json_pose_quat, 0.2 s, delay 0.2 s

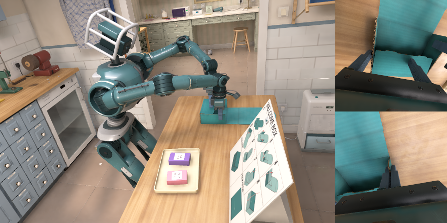R 558 -36 925, -1 0 -100, 0 -100 0, 2. L 504 94 944, 0 -15 -99, 0 -99 15, 95. Base. Camera 658 -1138 1607, -29 83 -49, 96 25 -15
{"right": {"position": [0.558, -0.036, 0.925], "rotation": [0.001, -1.000, -0.001, 0.003], "gripper": 0.002}, "left": {"position": [0.504, 0.094, 0.944], "rotation": [0.073, 0.997, -0.002, 0.001], "gripper": 0.095}, "base": [0.000, 0.000, 0.000]}

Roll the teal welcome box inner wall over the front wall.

{"right": {"position": [0.558, -0.034, 0.924], "rotation": [0.003, -1.000, -0.004, 0.002], "gripper": 0.000}, "left": {"position": [0.506, 0.094, 0.942], "rotation": [0.054, 0.999, -0.003, 0.003]}}
